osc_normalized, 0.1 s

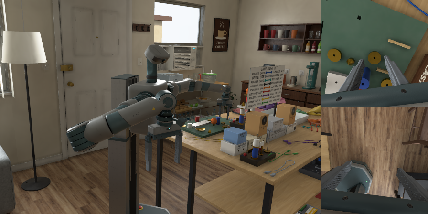R 285 -543 234, 0 -1 -100, -63 -78 0, 128. L 453 826 65, 0 0 -100, 100 -10 0, 56. Base. Camera 535 -1494 712, -26 93 -24, 96 28 3

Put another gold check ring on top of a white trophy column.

[0.000, 0.000, 0.000, 0.000, 0.000, 0.000, -1.00, -0.004, 0.005, -0.059, 0.000, 0.000, 0.000, 0.13, 0.000, 0.000, 0.000]
